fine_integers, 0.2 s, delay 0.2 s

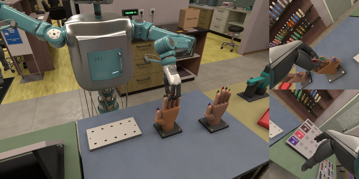R 375 -426 1156, 0 0 -100, 100 0 0, 96, tips 15 -12 123, 21 106 124, 4 106 125. L 568 184 1012, 0 0 -100, -100 -1 0, 11, tips 14 -30 124, 22 -57 125, 4 -56 124. Base. Camera 1043 -162 1431, -78 30 -56, 36 93 -1
37493,-42583,115625,-22203,-22222,2,9600,1503,-1200,12308,2122,10561,12426,404,10631,12533,56785,18381,101237,-22339,22052,-39,1127,1383,-3030,12447,2210,-5665,12548,364,-5649,12440,0,0,0

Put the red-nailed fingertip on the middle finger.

37497,-42563,115666,-22208,-22224,4,9600,1500,-1198,12309,2123,10560,12426,403,10630,12534,56782,18474,103505,-22355,22038,-4,2138,1444,-2414,12407,2216,-6424,12475,364,-6421,12425,-3,4,2
